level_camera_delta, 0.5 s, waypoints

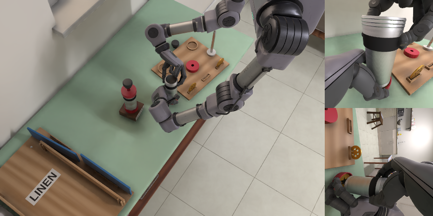R 36 1279 882, -15 71 -69, 97 -2 -24, 48, tips 15 13 125, 23 75 125, 5 76 125, -12 43 55, -28 40 51. L 34 1394 878, 51 79 34, 55 0 -84, 54, tips 15 -11 125, 23 -79 125, 5 -81 125, -12 -43 56, -28 -40 50. Base. Camera 1419, 0 86 50, 100 1 0

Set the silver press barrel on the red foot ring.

R500505501500497502485t505545485i498477494m500476491r500499500l500500500 L501506500500501500485t503463491i498519496m500519495r500500500l500500500 B500500500
